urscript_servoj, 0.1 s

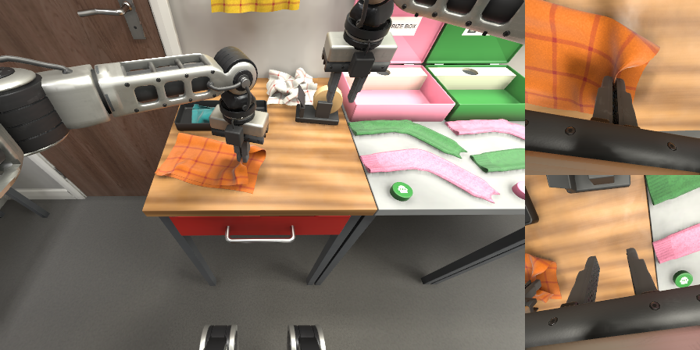R joints 96 32 -93 78 -91 86 47, 554 -168 962, 14 0 -99, 0 -100 0, 36. L joints 80 17 -91 77 -99 84 46, 491 47 841, 0 0 -100, -26 -97 0, 3. Torso joints 383. Base. Head 0 52. Camera 115 0 1249, 62 0 -79, 0 -100 0
servoj([1.6724, 0.5563, -1.6231, 1.3695, -1.5928, 1.4931, 0.8128]) # right
rq_move(173) # right
servoj([1.3878, 0.2895, -1.5881, 1.3499, -1.7282, 1.4669, 0.8083]) # left
rq_move(249) # left
set_torso([0.383])
set_base([0.000, 0.000, 0.0000])
set_head([0.0004, 0.9076])

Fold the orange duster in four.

servoj([1.3873, 0.2921, -1.5879, 1.3535, -1.7285, 1.4670, 0.8134]) # left
rq_move(244) # left
